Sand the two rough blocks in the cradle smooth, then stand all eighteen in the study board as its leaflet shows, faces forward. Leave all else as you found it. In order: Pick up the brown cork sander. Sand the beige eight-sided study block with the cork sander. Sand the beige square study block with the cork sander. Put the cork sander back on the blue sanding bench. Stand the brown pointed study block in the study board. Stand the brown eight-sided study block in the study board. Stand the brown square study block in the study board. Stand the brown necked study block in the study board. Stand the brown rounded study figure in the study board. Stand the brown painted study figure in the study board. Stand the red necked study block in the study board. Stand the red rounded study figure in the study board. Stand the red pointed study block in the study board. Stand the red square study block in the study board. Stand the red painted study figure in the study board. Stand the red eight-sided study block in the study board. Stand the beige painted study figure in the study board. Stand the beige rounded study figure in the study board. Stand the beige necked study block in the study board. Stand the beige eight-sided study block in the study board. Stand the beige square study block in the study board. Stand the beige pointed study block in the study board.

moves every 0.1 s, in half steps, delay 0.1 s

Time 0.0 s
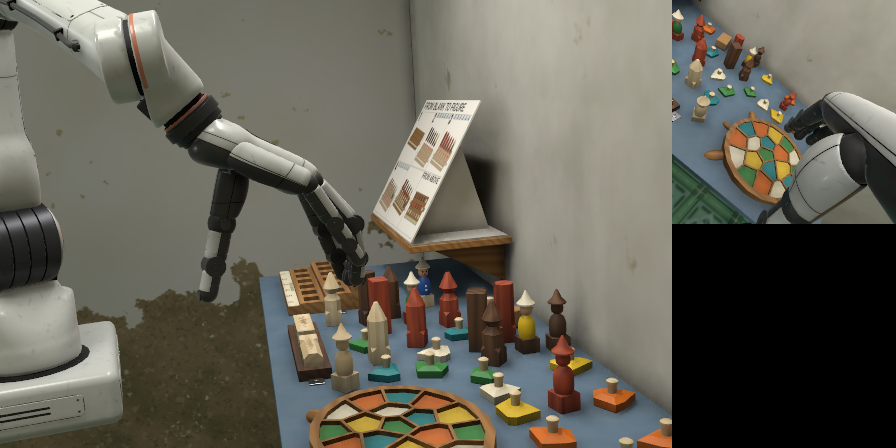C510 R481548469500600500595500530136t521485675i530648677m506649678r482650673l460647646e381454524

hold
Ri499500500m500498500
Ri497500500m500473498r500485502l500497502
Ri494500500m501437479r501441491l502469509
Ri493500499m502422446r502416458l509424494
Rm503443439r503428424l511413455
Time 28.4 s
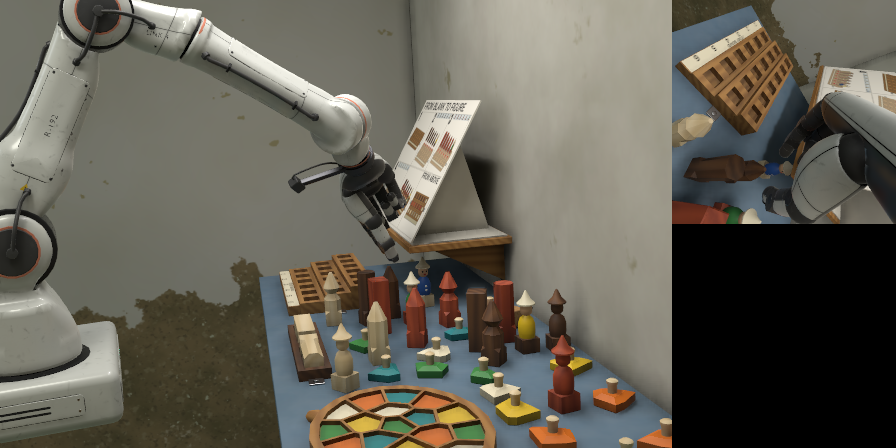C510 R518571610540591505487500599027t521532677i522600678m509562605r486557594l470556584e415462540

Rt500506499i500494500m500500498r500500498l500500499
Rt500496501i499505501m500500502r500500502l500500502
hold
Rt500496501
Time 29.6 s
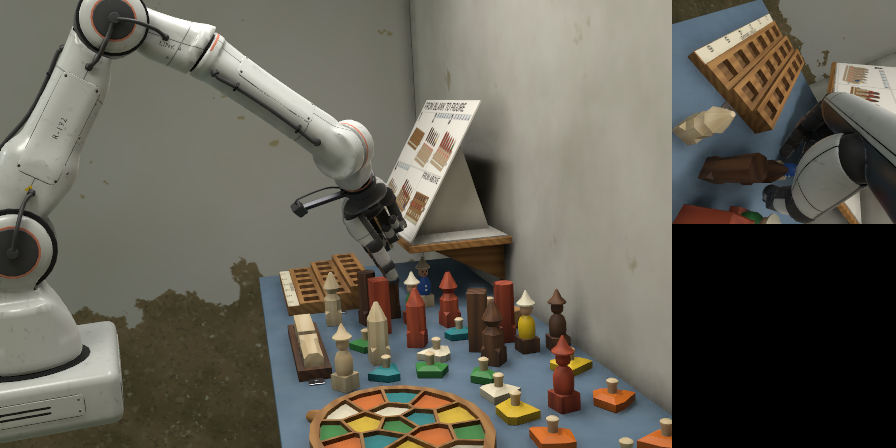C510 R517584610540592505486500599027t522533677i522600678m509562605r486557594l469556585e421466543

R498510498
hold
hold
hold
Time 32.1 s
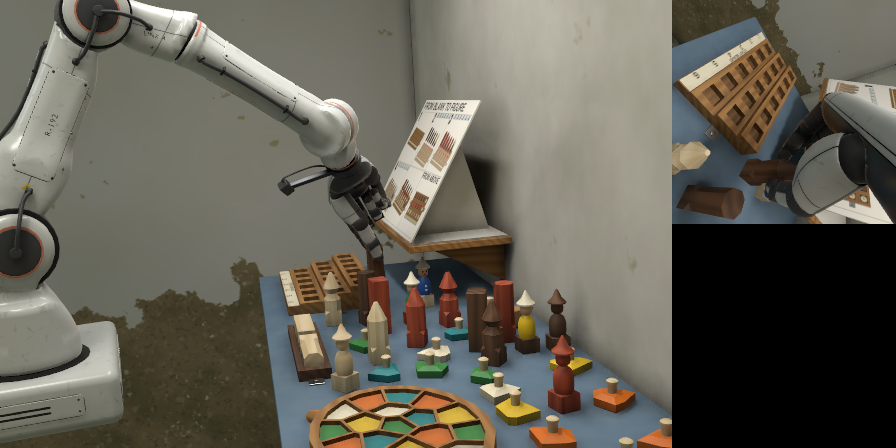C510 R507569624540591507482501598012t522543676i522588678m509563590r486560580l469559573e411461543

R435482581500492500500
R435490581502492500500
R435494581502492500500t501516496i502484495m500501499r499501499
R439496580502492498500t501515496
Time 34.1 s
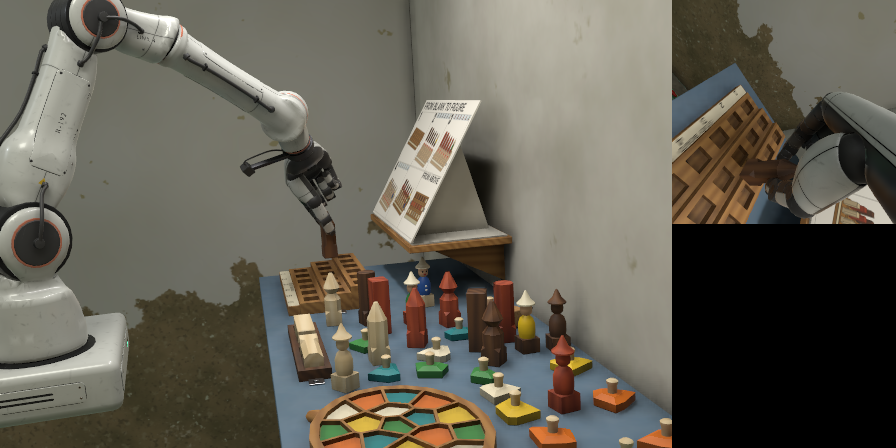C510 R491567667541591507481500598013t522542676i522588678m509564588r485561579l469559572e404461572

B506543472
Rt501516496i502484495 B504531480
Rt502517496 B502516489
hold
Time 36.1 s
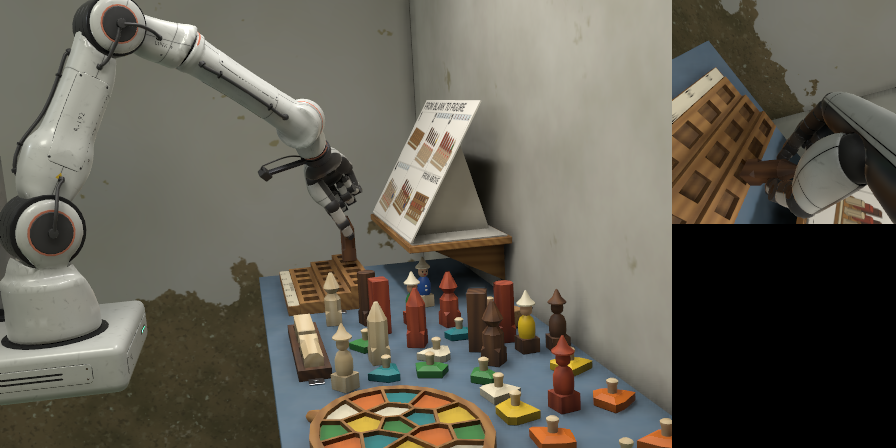C510 R498572675541591504489501599012t522542677i522588678m509564588r485561579l469559572e407462584

hold
Rt501515495i502485495
R500498498500498500500
R500504498500494500500t501514496i502486496
R500508498500492502500t501516496i502484495
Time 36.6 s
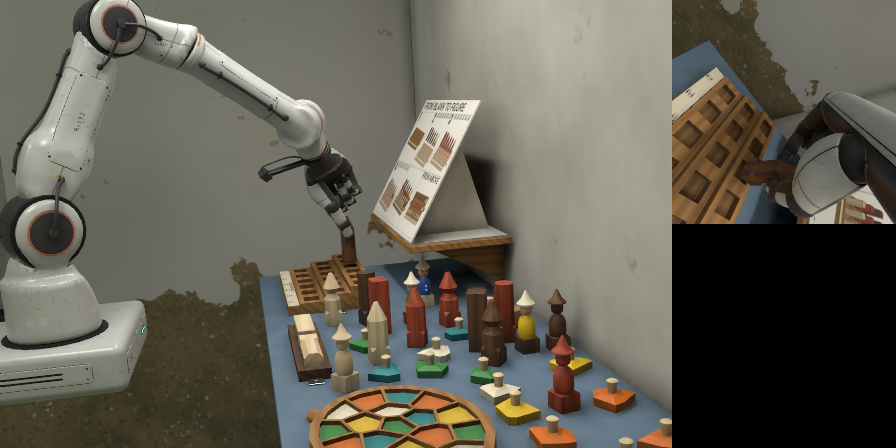C510 R499572675541591505487501599013t522542676i522588677m509564588r485561579l469559572e407463585

R500510498t502518495i503483494
R500508498
R498510498
R498510498
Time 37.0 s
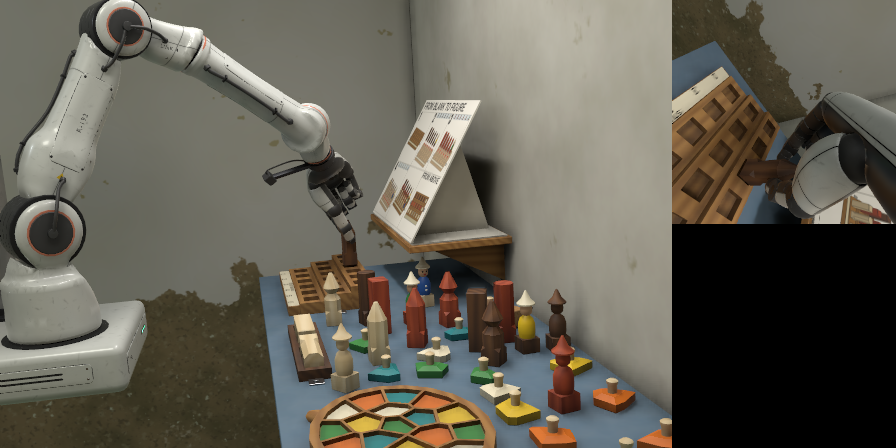C510 R499574675540591506485501599012t522542676i522587677m509564588r485561579l469559572e409464586

R498512498
R498510498
R498508498
R498504498
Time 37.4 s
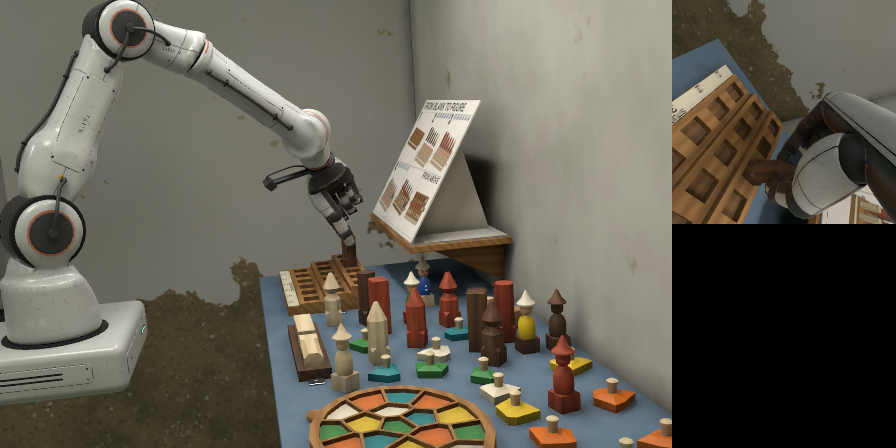C510 R499577675540592506485501599012t522542676i522587677m509564588r485561579l469559572e410464586

hold
hold
Rt501517496i502484496
Rt501507498i501493498
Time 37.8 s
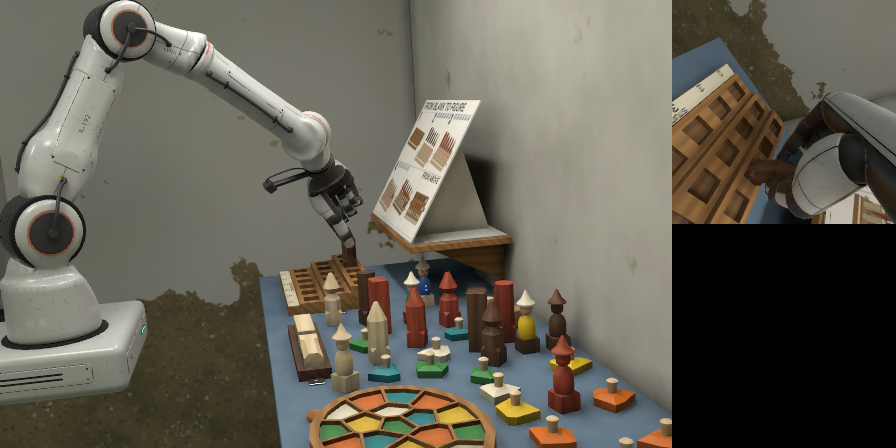C510 R499578675540591506485501599013t522542676i522588677m509564588r485561579l469559572e410464586

Rt500499500i500500499
Ri500501500
Rt500498500i500502500
Rt500498500i500502500
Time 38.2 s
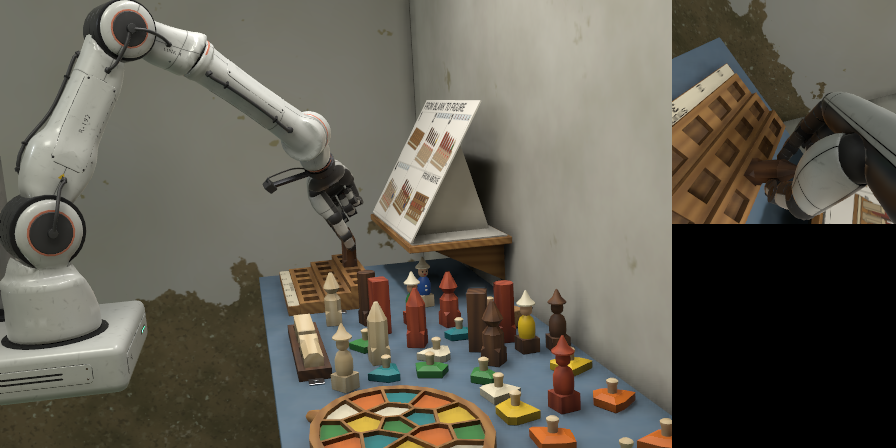C510 R499578675540591506485501599016t522540676i522590678m509564588r485561579l469559572e410464586

Rt500496500i500503500
Rt500493500i500508500m500498507r500498506l501497504
Rm500499506r500498505l501496505
Rt500497500i500506500m500498511r501497510l500497508
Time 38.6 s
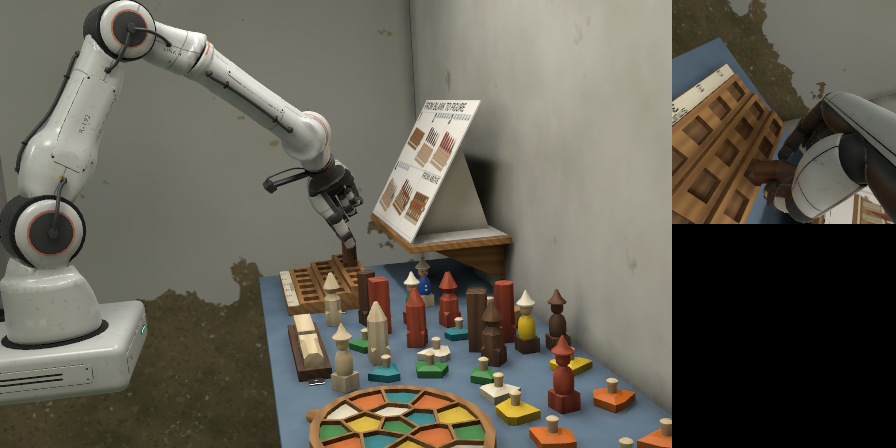C510 R499578675540591506485501599025t522534676i522597677m509563594r485559584l469557576e410464586

Ri499503500m500500509l500499506
R498480498m500500504r500500505l501499504
R498452498m500500503r500500503l501500502
R500430492500502500500m500500503r500500503l501500503
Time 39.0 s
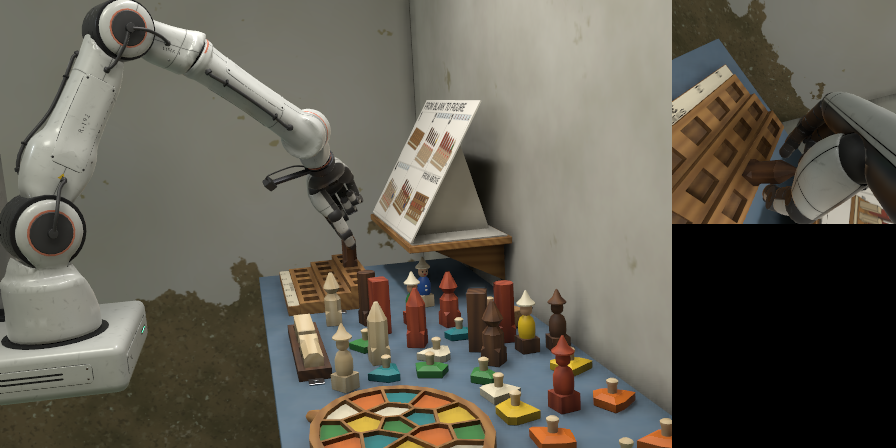C510 R499573675540591506485500599027t522533676i521600678m509562601r486558591l470555582e408463585

R500424482500504502500
R505438454500510508500m500500503r500500502
R511460420498516514500
R515480398498522518500
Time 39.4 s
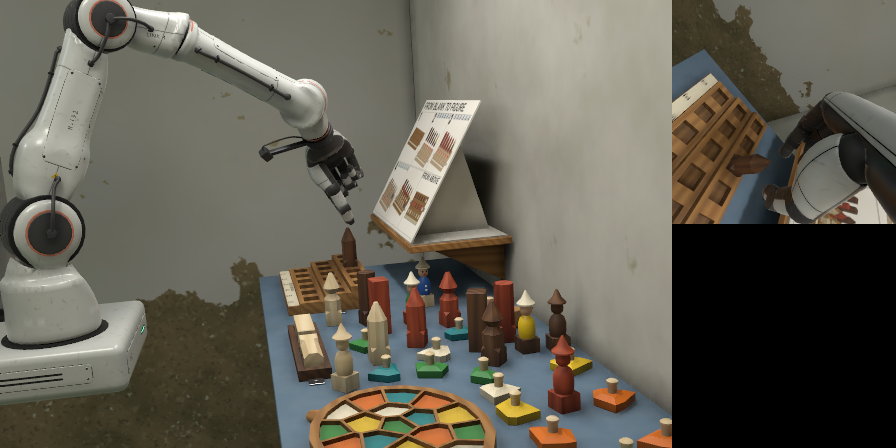C510 R500560662534594502494500600026t522533676i521600678m509561605r486557594l470555584e403460579

R515492392498524518500
R515498390500524518500
R517500388500524520500
R517500388500524520500
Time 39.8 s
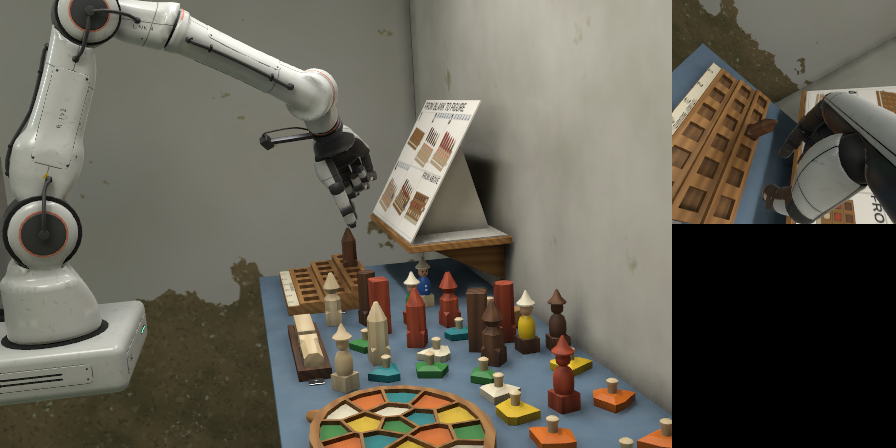C510 R503560641523597499509499600026t522533676i521600678m509561605r486557594l470555584e401458572

R517500388500526518500
R515502388500526518500
R515504388502524518500
R515516392502522518500
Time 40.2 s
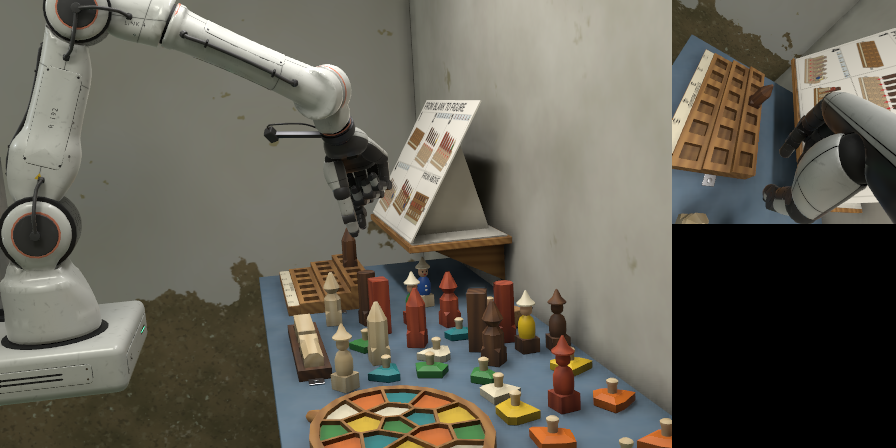C510 R506560614508600499530498595026t522533676i521600678m509561605r486557594l470555584e401457566

R513530402502520516500
R509542428502516512500
R504546460500508506500
R500532486498504502500
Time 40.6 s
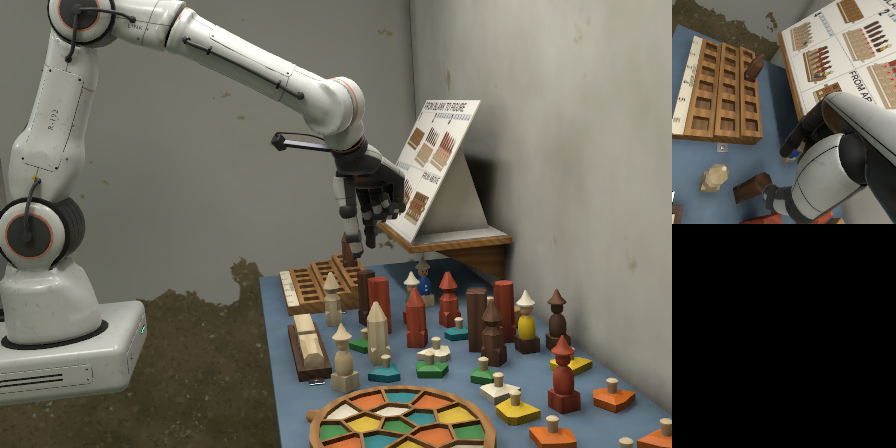C510 R508569601500600501539499592026t522533676i521600678m509561605r486557594l470555584e406459563

R498514496
hold
hold
R498520498500498500500
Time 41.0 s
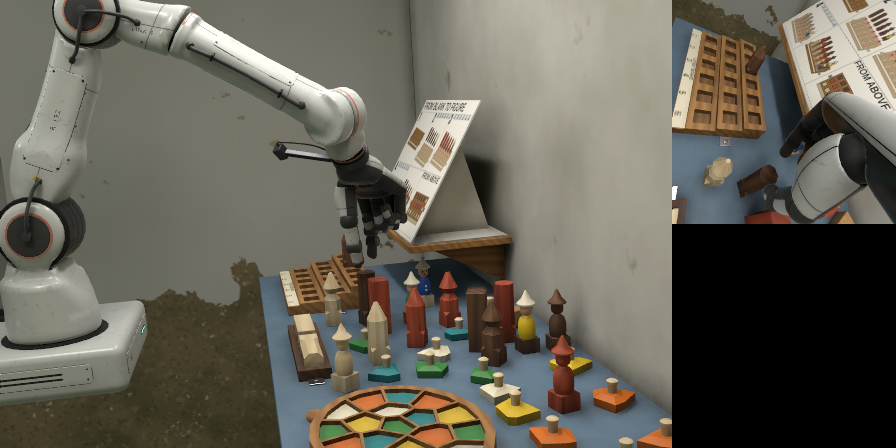C510 R508570601500600500539500592026t522533676i521600678m509561605r486557594l470555584e407459563

R496542496500496500500
R496548496
R498538498
R498520500
